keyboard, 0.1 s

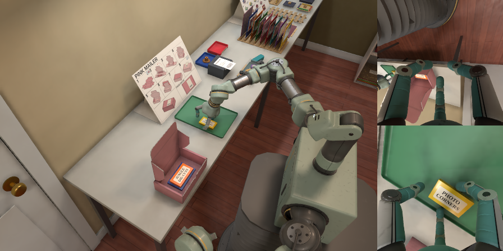R 82 1080 989, -25 96 15, 81 29 -51, 71, tips 0 -43 146, 38 22 146, -38 22 146. L 29 930 317, 8 93 37, -18 38 -91, 35, tips 0 26 147, 23 -13 147, -22 -13 146. Base. Camera 1105, 0 75 66, 100 0 0

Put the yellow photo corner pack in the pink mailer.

R> d1 s1 x22
